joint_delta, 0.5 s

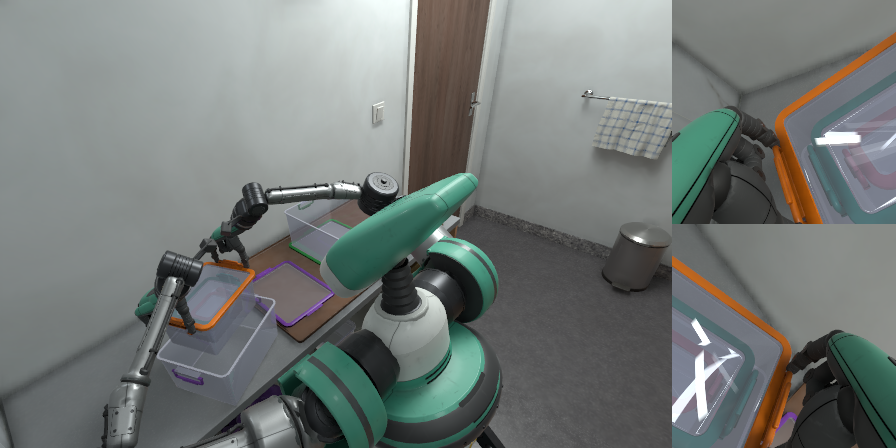R joints 123 13 -88 81 85 -73 48, 554 98 268, -2 3 -100, 91 42 0, 53, tips 11 0 124, 13 93 125, 7 45 63, -10 43 55, -22 42 50. L joints 137 76 -96 123 79 -96 70, 463 297 265, 1 -4 -100, -91 -42 1, 54, tips 11 0 125, 12 -93 126, 7 -45 63, -10 -42 56, -22 -42 51. Torso joints 193. Base. Camera -219 428 866, 61 -58 -54, -71 -70 -6

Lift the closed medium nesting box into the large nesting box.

R478516493533482523509485t505513501i503487501m500500500r500500500l500500500 L479509492536480509537485t504491501i503510501m500500500r500500500l500500500 B500500500
